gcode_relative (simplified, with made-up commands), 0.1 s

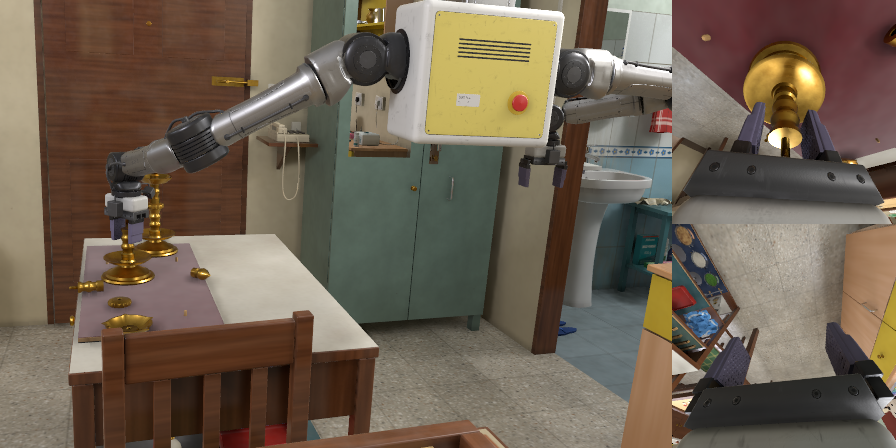R 260 -365 288, 0 0 -100, 0 -100 0, 94. L 345 714 120, -1 0 -100, -67 -75 0, 45. Base. Camera -1295 629 560, 94 -26 -23, -25 -97 6

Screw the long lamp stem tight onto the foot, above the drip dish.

T2 G91 G1 X0.0 Y0.0 Z0.0 A0.1 B0.0 C0.8 S20.9
